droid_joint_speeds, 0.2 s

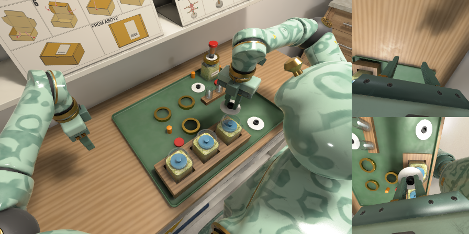R joints 118 37 -81 124 -110 122 -57, 372 -124 189, 1 0 -100, -97 -25 -1, 20. L joints 132 47 -114 84 -106 112 -94, 551 319 180, 0 1 -100, 100 -1 0, 60. Torso joints 264. Base. Camera 135 260 662, 51 -34 -79, -59 -80 -4

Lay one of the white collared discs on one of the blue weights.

[-0.11, -0.08, 0.14, 0.33, 0.06, -0.06, 0.45, 1.00, 0.00, 0.00, 0.00, -0.01, 0.00, 0.00, 0.00, 0.46, 0.000, 0.000, 0.000, 0.00]
